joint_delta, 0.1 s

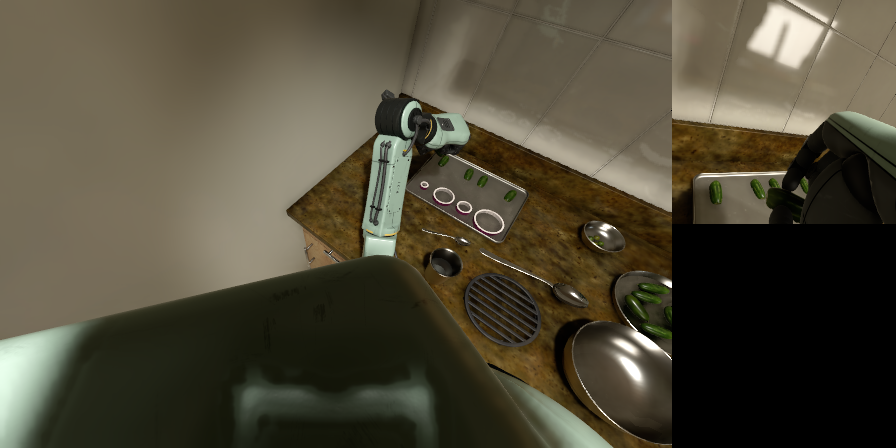R joints -68 34 109 -43 -101 48, 445 533 1037, 27 26 -93, 96 -4 27, 9, tips 23 36 129, 24 74 131, 8 54 76, -13 51 68. Torso joints 560. Base. Head 76 58. Camera 47 67 1526, 13 51 -85, 97 -24 0

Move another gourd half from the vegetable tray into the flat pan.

R496484587532497395491t501510495i502490495m500500500r500499500 B500500500
